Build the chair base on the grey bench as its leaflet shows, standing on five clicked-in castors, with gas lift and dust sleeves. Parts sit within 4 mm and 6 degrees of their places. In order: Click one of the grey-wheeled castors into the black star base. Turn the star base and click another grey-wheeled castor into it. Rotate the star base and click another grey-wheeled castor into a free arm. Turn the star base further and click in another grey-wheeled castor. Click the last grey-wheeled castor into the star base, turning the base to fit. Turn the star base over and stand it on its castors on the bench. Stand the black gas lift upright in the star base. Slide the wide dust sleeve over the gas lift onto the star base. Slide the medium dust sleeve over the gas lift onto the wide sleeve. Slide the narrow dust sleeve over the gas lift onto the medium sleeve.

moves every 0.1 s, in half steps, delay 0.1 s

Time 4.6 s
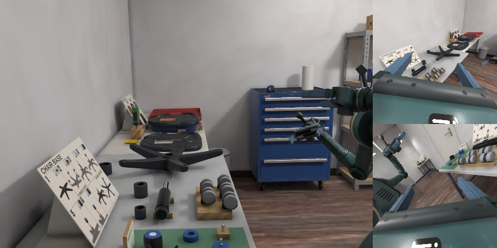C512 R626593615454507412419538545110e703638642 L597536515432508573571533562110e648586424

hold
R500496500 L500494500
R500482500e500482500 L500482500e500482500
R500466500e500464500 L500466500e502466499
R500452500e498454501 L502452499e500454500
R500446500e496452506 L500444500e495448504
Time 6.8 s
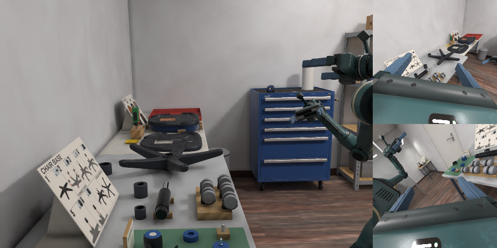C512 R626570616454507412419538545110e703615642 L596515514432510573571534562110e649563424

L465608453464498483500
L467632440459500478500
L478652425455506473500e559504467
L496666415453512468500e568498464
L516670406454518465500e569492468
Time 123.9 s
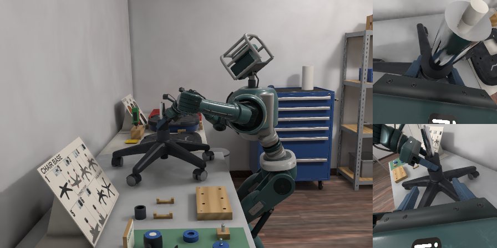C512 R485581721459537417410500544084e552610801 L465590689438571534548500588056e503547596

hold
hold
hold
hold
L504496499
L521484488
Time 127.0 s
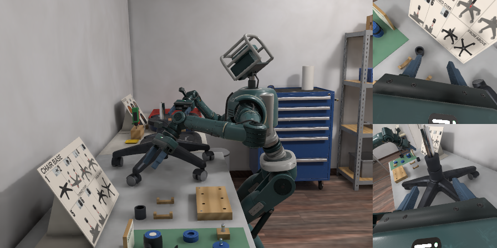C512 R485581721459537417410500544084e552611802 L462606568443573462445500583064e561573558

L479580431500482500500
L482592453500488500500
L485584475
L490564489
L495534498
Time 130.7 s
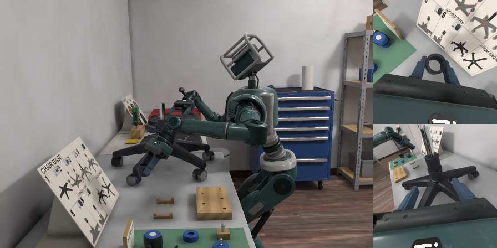C512 R485581721459537417410500544084e552610801 L458602554443573463446500584041e562571558

L507422582500524500500e485498501
L505432594500526500500e478492503
L503442601500526500500
L502446605500528500500
L502450605500528500500
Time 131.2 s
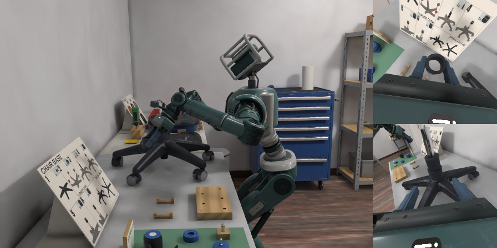C512 R485581721459537417410500544084e552610801 L459584576436573476465500594041e558571558

L501448608500528500500
L503448607500528500500
L505450606502528499500
L505448606502528499500
L504450604500528500500
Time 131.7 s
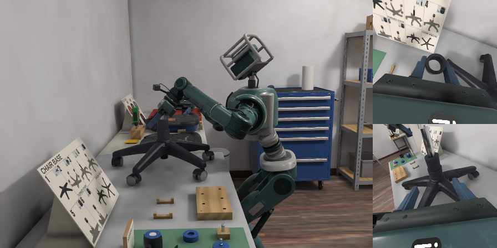C512 R485581721459538417410500544084e552610801 L460570604432573493490500599041e546565560

L503450607500528500500e445456525
L505450608500528500500
L505454608500528500500
L507460612500530500500
L510468615502532499500
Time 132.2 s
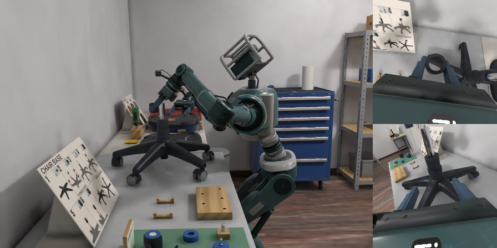C512 R485581721459538417410500544084e552610802 L461558632433573510515501599041e532554567

L512474616502532499500
L512482616500532500500e454462545
L513486612501532502500e459466546
L512490591501528502500e467476539
L508494565502520499500e476484529
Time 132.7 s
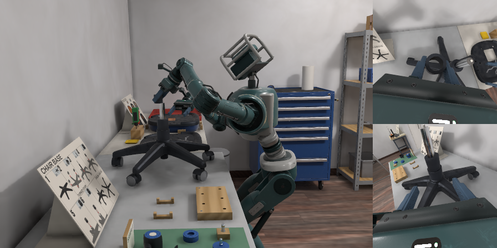C512 R485581721459537417410500544084e552610801 L464552661438573528542500591041e519544579

L503498533502510499500e488492515
L501500510
hold
hold
hold
L502500525
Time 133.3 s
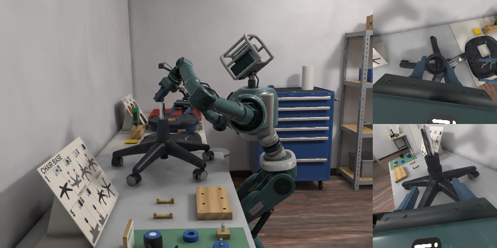C512 R485581721459537417410500544084e552610801 L465552667440573533548500588041e516542583

L502500550
L503500571
L503500575
L504502573
L502506563
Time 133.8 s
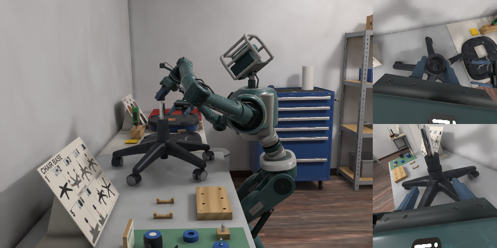C512 R485581721459538417410500544084e552610802 L465552682440573532548500588041e508536595

L504514541
L502522518
L501528504
L500530500
L500536500e499510492
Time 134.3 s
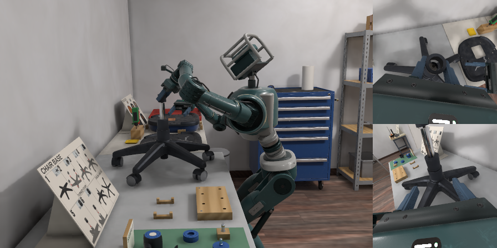C512 R485581721459538417410500544084e552610801 L466556689440573533548500588041e505536599

L500546500e499512492
L500560500
L500566500
L500560500
L500550500
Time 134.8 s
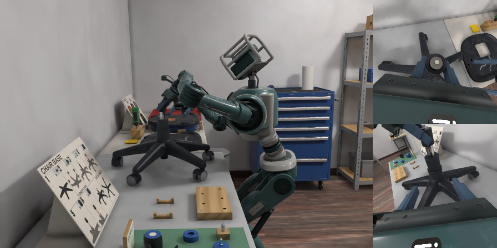C512 R485581721459537417410500544084e552610802 L466569689440573532548500588041e504541597

L500536500
L500524500
L500512500
L500504500500500500523
hold
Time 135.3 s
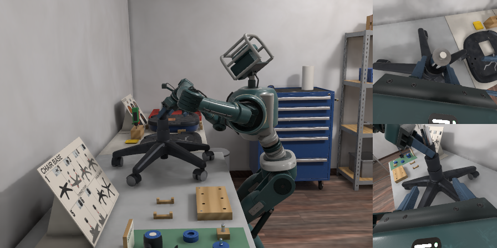C512 R485581721459537417410500544084e552610802 L466577689440573533548500588041e503545597

hold
hold
L502498499
L516488490
L535476479
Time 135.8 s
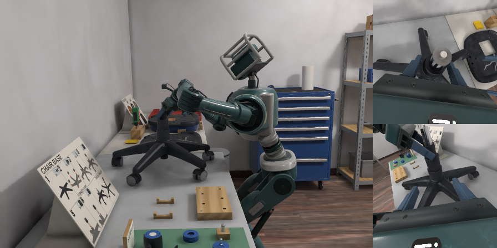C512 R485581721459537417410500544084e552610801 L466578689440573533548500588064e503545597

L555464469
L564456463e534476465
L564454457
L561456450
L554460435
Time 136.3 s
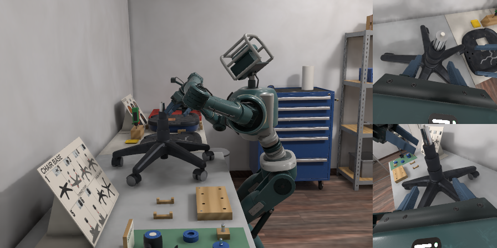C512 R485581721459537417410500544084e552610801 L479569681440573533548500588064e510541589

L543466422
L532470413
L521474414
L516480429
L510488450
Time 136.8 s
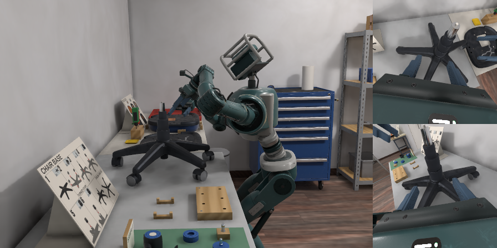C512 R485581721459537417410500544084e552610801 L490560662440573533548500588064e525546573

L504494473
hold
hold
hold
hold
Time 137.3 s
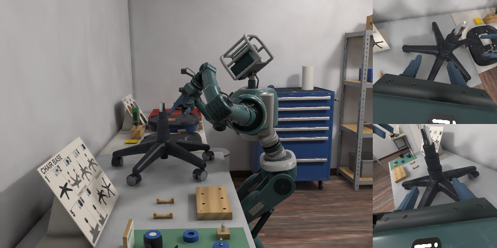C512 R485581721459537417410500544084e552610802 L491558655440573533548500588064e530549569

hold
hold
hold
hold
hold
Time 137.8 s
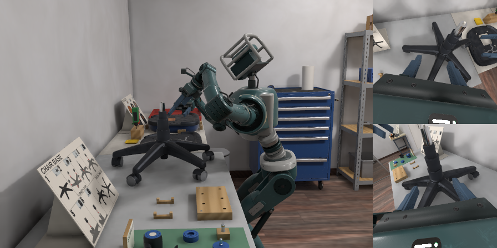C512 R485581721459537417410500544084e552610802 L491558655440573533548500588064e530549569

hold
hold
hold
hold
hold
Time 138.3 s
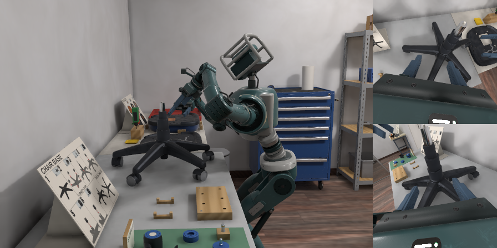C512 R485581721459537417410500544084e552610802 L491558655440573533548500588064e530549569

done
